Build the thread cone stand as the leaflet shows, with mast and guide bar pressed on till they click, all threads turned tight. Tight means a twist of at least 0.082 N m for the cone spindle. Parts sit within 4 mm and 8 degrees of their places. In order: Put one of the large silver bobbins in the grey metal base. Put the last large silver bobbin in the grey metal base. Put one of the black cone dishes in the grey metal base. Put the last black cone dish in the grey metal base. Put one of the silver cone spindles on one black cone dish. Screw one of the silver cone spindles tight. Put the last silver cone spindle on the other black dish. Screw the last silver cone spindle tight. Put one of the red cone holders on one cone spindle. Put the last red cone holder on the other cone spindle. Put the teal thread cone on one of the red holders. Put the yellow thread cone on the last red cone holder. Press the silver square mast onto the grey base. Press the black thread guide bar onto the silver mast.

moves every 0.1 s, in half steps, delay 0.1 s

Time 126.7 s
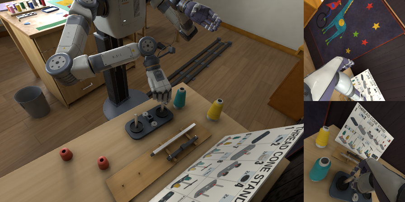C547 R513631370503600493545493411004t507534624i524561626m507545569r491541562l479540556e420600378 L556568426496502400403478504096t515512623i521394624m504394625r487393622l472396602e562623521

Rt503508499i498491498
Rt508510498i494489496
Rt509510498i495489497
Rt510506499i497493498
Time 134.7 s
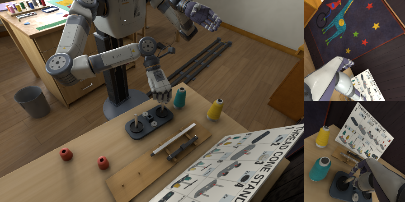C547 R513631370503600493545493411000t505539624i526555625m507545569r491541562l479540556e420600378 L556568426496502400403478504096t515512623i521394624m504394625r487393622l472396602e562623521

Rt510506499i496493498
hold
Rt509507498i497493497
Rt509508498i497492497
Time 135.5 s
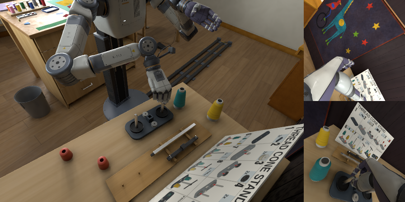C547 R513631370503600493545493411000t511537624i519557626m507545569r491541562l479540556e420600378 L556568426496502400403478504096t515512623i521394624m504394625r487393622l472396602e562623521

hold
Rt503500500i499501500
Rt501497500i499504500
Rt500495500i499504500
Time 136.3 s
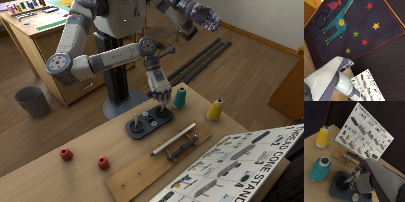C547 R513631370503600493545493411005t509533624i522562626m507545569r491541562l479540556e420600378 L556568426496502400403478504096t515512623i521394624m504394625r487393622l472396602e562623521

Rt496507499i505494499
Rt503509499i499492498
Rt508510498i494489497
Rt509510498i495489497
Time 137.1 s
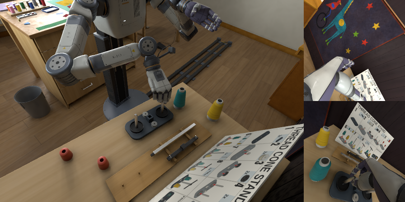C547 R513631370504600493545493411000t508539624i522555626m507545569r491541562l479540556e420600378 L556568426496502400403478504096t515512623i521394624m504394625r487393622l472396602e562623521

Ri497491496
Rt509510496i497490496
hold
Rt508512496i499489496
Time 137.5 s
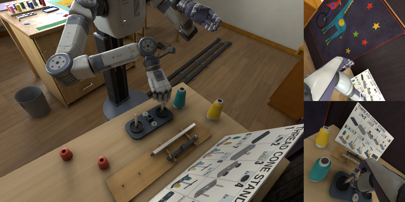C547 R513631370503600493545493411000t512537624i518557626m507545569r491541562l479540556e420600378 L556568426496502400403478504096t515512623i521394624m504394625r487393622l472396602e562623521

hold
Rt503498500i498503500
Rt502495500i498505500
Rt501496500i500504500
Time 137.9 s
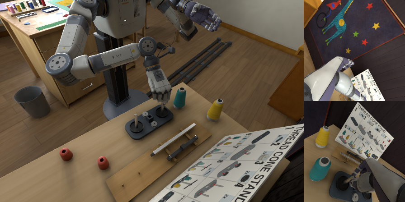C547 R513631370503600493545493411002t515535624i516560626m507545569r491541562l479540556e420600378 L556568426496502400403478504096t515512623i521394624m504394625r487393622l472396602e562623521

Rt496498500i505502500
Rt491502500i509499500
Rt489505500i510496500
Rt492506499i506494499
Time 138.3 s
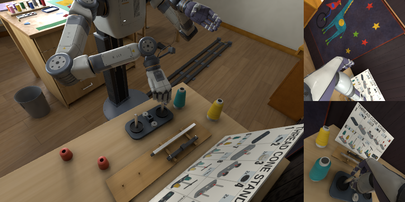C547 R513631370503600493545493411005t509533624i523561626m507545569r491541562l479540556e420600378 L556568426496502400403478504096t515512623i521394624m504394625r487393622l472396602e562623521

Rt500508499i501492499
Rt507510499i496490498
Rt510511498i495489497
Rt510506499i496493497
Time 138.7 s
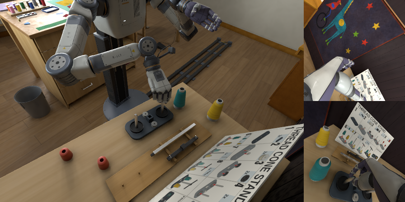C547 R513631370503600493545493411000t507541624i525554625m507545569r491541562l479540556e420600378 L556568426496502400403478504096t515512623i521394624m504394625r487393622l472396602e562623521

Ri497493497
Ri497493497
Rt510507498i497492497
Rt510508497i496492496
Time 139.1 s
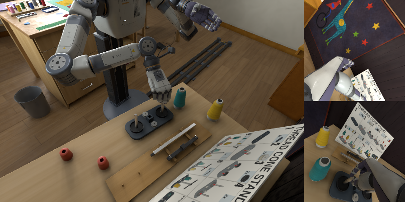C547 R513631370503600493545493411000t508539624i522555626m507545569r491541562l479540556e420600378 L556568426496502400403478504096t515512623i521394624m504394625r487393622l472396602e562623521

Rt510509496i496491496
hold
Rt509511496i499489496
hold
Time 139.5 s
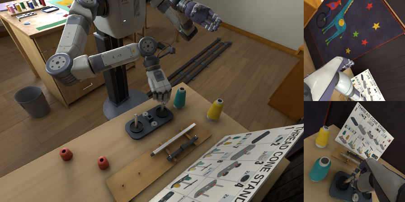C547 R513631370503600493545493411000t513537624i517558626m507545569r491541562l479540556e420600378 L556568426496502400403478504096t515512623i521394624m504394625r487393622l472396602e562623521

Rt502499500i499501500
Rt501496500i499504500
Rt500495500i499504500
Rt497497500i502503500
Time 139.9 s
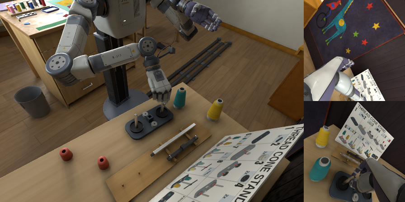C547 R513631370503600493545493411004t516534624i516561626m507545569r491541562l479540556e420600378 L556568426496502400403478504096t515512623i521394624m504394625r487393622l472396602e562623521

Rt492500500i507500500
Rt489504500i510497500
Rt490506500i509495500
Rt497507499i503494499
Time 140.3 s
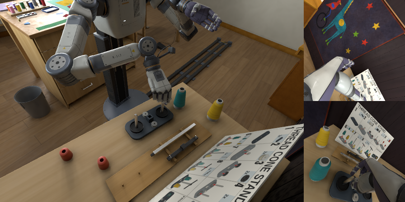C547 R513631370503600493545493411003t506534624i524560626m507545569r491541562l479540556e420600378 L556568426496502400403478504096t515512623i521394624m504394625r487393622l472396602e562623521

Rt505509499i498491498
Rt510511498i495488497
Rt511507499i496492498
hold
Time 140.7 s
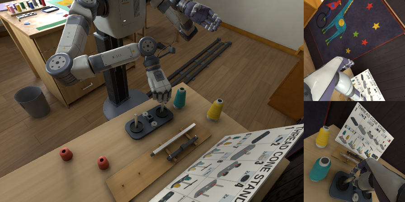C547 R513631370503600493545493411000t507540624i524554625m507545569r491541562l479540556e420600378 L556568426496502400403478504096t515512623i521394624m504394625r487393622l472396602e562623521

R500502500i497493497
Rt509508497i497492496
R500502500i496492496
Rt509509496i496491496
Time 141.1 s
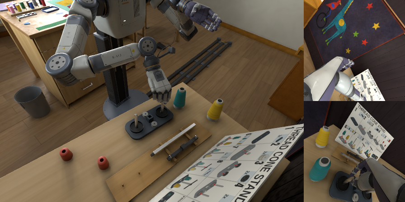C547 R513631370504600493545493411000t509539624i522556626m507545569r491541562l479540556e420600378 L556568426496502400403478504096t515512623i521394624m504394625r487393622l472396602e562623521

Rt509510496
Rt509511496
Ri500489496
Rt504500500i498501500
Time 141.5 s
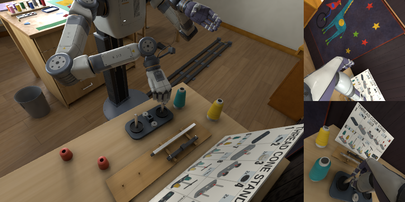C547 R513631370503600493545493411000t513537624i518558626m507545569r491541562l479540556e420600378 L556568426496502400403478504096t515512623i521394624m504394625r487393622l472396602e562623521

Rt503497500i498503500
Rt502495500i498505500
Rt500497500i501503500
Rt494499500i505501500
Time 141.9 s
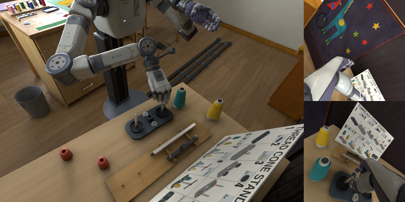C547 R513631370503600493545493411005t516533624i515562626m507545569r491541562l479540556e420600378 L556568426496502400403478504096t515512623i521394624m504394625r487393622l472396602e562623521

Rt490503500i510498500
Rt489505500i510495500
Rt494506499i506494499
Rt501508499i499492498
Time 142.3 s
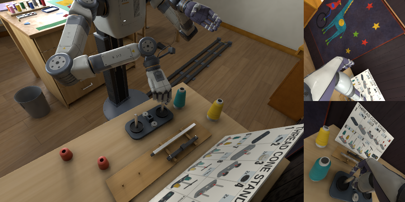C547 R513631370503600493545493411001t505535624i526559626m507545569r491541562l479540556e420600378 L556568426496502400403478504096t515512623i521394624m504394625r487393622l472396602e562623521

Rt508511498i495490497
Rt510511498i495489497
Rt509506499i496493498
Rt510506499
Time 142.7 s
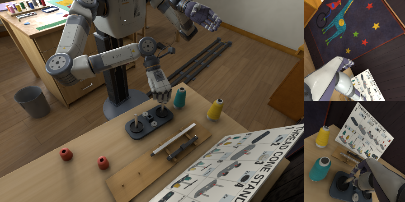C547 R513631370503600493545493411000t507541624i524554625m507545569r491541562l479540556e420600378 L556568426496502400403478504096t515512623i521394624m504394625r487393622l472396602e562623521

Ri497493497
Rt510508497i497492496
Ri497491496
Rt510510496i497490496
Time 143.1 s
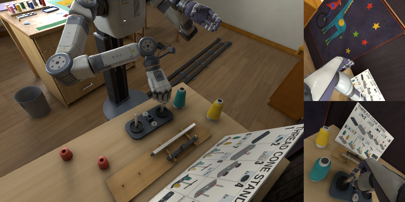C547 R513631370503600493545493411000t509538624i521556626m507545569r491541562l479540556e420600378 L556568426496502400403478504096t515512623i521394624m504394625r487393622l472396602e562623521

hold
Ri499489496
Rt508512496
Rt503498500i498502500
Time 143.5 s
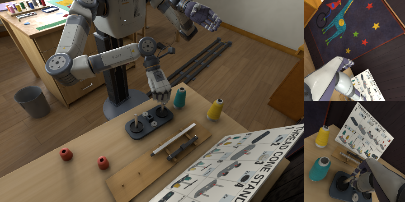C547 R513631370503600493545493411000t513537624i517558626m507545569r491541562l479540556e420600378 L555568426496502400403478504096t515512623i521394624m504394625r487393622l472396602e562623521

Rt502495500i498505500
Ri499505500
Rt497498500i504502500
Rt491501500i508499500
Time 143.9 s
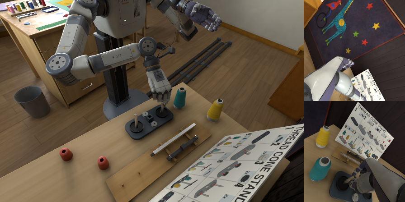C547 R513631370503600493545493411006t515532624i516562626m507545569r491541562l479540556e420600378 L556568426496502400403478504096t515512623i521394624m504394625r487393622l472396602e562623521

Rt489504500i510496500
Rt492506499i507494499
Rt499507499i502493499
Rt506510499i497491498
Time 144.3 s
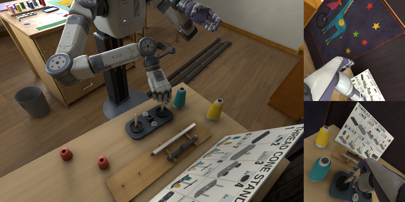C547 R513631370503600493545493411000t504537624i526557625m507545569r491541562l479540556e420600378 L556568426496502400403478504096t515512623i521394624m504394625r487393622l472396602e562623521

Rt509511498i495489497
Rt510507500i496493498
Rt509506499
Rt509507498i497493497
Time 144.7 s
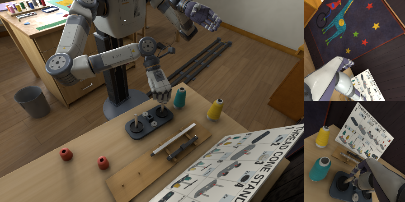C547 R513631370503600493545493411000t507540624i523555626m507545569r491541562l479540556e420600378 L556568426496502400403478504096t515512623i521394624m504394625r487393622l472396602e562623521

Rt510507497i497492496
Rt510508497i497491496
Rt510509497i497491496
Rt510510496i497490496
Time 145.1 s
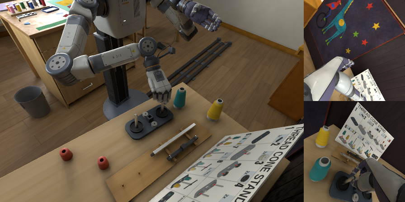C547 R513631370503600493545493411000t509538624i521556626m507545569r491541562l479540556e420600378 L556568426496502400403478504096t515512623i521394624m504394625r487393622l472396602e562623521

hold
Rt508512496i499489496
Rt503499500i498501500
Rt502496500i498504500
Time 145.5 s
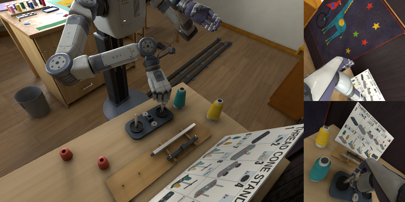C547 R513631370503600493545493411000t514536624i517558626m507545569r491541562l479540556e420600378 L556568426496502400403478504096t515512623i521394624m504394625r487393622l472396602e562623521

Rt501495500i499505500
Rt498497500i502503500
Rt493500500i506501500
Rt490504500i510497500
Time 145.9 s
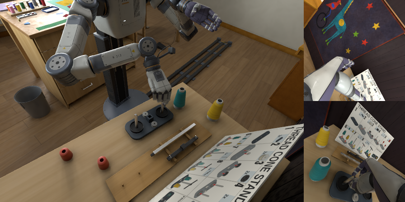C547 R513631370503600493545493411007t513532624i518562626m507545569r491541562l479540556e420600378 L556568426496502400403478504096t515512623i521394624m504394625r487393622l472396602e562623521

Rt490506500i509495500
Rt496507499i505494499
Rt503508499i499491498
Rt508510498i495489497
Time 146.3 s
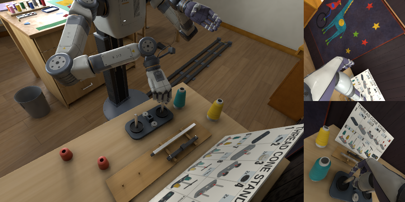C547 R513631370503600493545493411000t505540624i526555625m507545569r491541562l479540556e420600378 L556568426496502400403478504096t515512623i521394624m504394625r487393622l472396602e562623521

Rt509510498i495489497
Rt509506499i496493498
Rt510506499
Rt510507498i497493497
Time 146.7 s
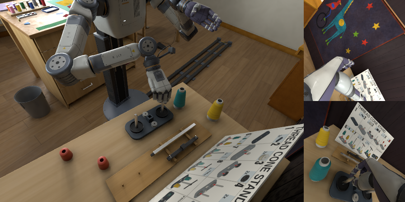C547 R513631370504600493545493411000t508539624i523555626m507545569r491541562l479540556e420600378 L556568426496502400403478504096t515512623i521394624m504394625r487393622l472396602e562623521

Rt510508497i497492496
R500502500i496491496
Rt509510496
Rt509511496i498490496
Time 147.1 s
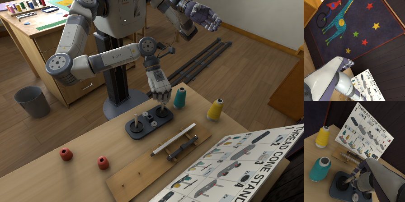C547 R513631370504600493545493411000t511537624i519557626m507545569r491541562l479540556e420600378 L556568426496502400403478504096t515512623i521394624m504394625r487393622l472396602e562623521

hold
Ri500489496
Rt503498500i499502500
Rt502495500i499505500
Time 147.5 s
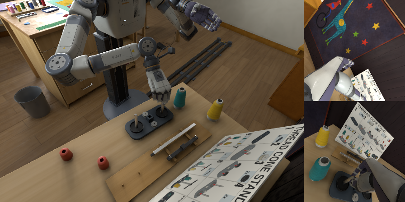C547 R513631370503600493545493411000t515536624i516558626m507545569r491541562l479540556e420600378 L555568426496502400403478504096t515512623i521394624m504394625r487393622l472396602e562623521

Rt500496500i500504500
Rt495498500i504502500
Rt490502500i508499500
Rt489505500i510496500
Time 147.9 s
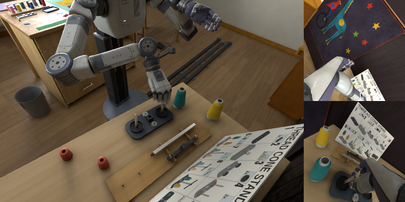C547 R513632370503600493545493411006t512532624i518562626m507545569r491541562l479540556e420600378 L556568426496502400403478504096t515512623i521394624m504394625r487393622l472396602e562623521

Rt493506499i507494499
Rt500508499i501493499
Rt507510499i496490498
Rt510511498i495489497
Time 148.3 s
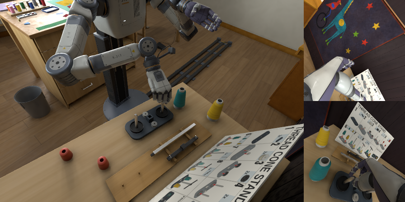C547 R513631370503600493545493411000t505540624i526555625m507545569r491541562l479540556e420600378 L556568426496502400403478504096t515512623i521394624m504394625r487393622l472396602e562623521

Rt510506499i496493497
Ri497493497
Rt510506498i497493497
Rt510508498i497492497
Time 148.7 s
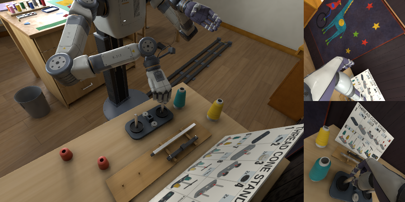C547 R513631370503600493545493411000t507540624i523555625m507545569r491541562l479540556e420600378 L556568426496502400403478504096t515512623i521394624m504394625r487393622l472396602e562623521

Rt510508497i496492496
Rt510509497i497491496
Rt510510496i498490496
Ri499489496
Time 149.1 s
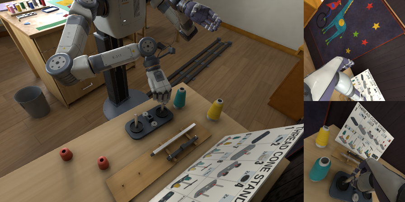C547 R513631370503600493545493411000t511537624i518557626m507545569r491541562l479540556e420600378 L556568426496502400403478504096t515512623i521394624m504394625r487393622l472396602e562623521

Rt507512496
Rt503499500i498501500
Rt502496500i499504500
Rt502496500i500505500
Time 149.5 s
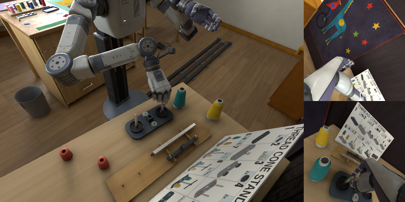C547 R513631370503600493545493411003t515534624i516560626m507545569r491541562l479540556e420600378 L556568426496502400403478504096t515512623i521394624m504394625r487393622l472396602e562623521

Rt498497500i503503500
Rt492500500i507500500
Rt489504500i510496500
Rt490506500i508495500
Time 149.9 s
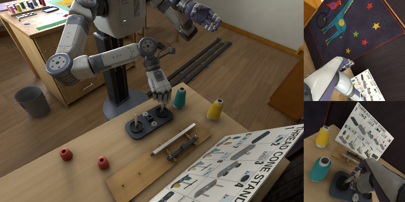C547 R513631370503600493545493411006t510532624i521562626m507545569r491541562l479540556e420600378 L556568426496502400403478504096t515512623i521394624m504394625r487393622l472396602e562623521

Rt497507499i503494499
Rt505509499i498491498
Rt509511498i495489497
Rt510507499
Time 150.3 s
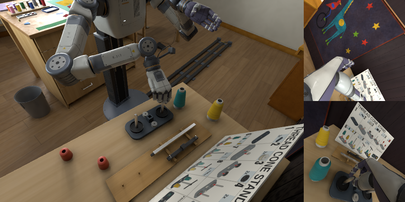C547 R513631370503600493545493411000t506540624i525554625m507545569r491541562l479540556e420600378 L556568426496502400403478504096t515512623i521394624m504394625r487393622l472396602e562623521

Ri496493498
Rt510506498i497493497
Ri497493496
Rt510509497i497492496
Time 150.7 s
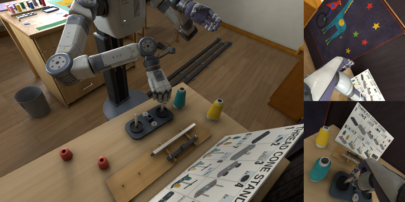C547 R513631370503600493545493411000t509539624i522555626m507545569r491541562l479540556e420600378 L556568426496502400403478504096t515512623i521394624m504394625r487393622l472396602e562623521

Rt509510496i496491496
Rt509510496
Rt509511496
Ri500489496
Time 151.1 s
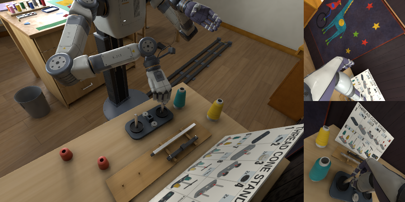C547 R513632370503600493545493411000t512537624i517557625m507545569r491541562l479540556e420600378 L556568426496502400403478504096t515512623i521394624m504394625r487393622l472396602e562623521

Rt504500500i499501500
Rt503497500i499503500
Rt502496500i499505500
Rt499497500i501503500
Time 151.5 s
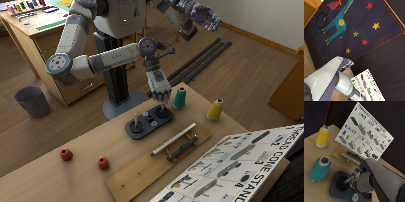C547 R513631370503600493545493411003t516534624i516560626m507545569r491541562l479540556e420600378 L556568426496502400403478504096t515512623i521394624m504394625r487393622l472396602e562623521

Rt494499500i505501500
Rt490502500i509498500
Rt489505500i509495500
Rt494507499i506494499
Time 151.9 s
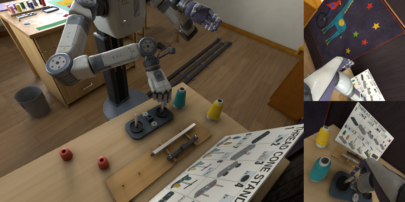C547 R513631370503600493545493411003t506534624i525560626m507545569r491541562l479540556e420600378 L556568426496502400403478504096t515512623i521394624m504394625r487393622l472396602e562623521

Rt501508499i500492499
Rt508510498i496490497
Rt510511498i495489497
Rt510506499i496493498
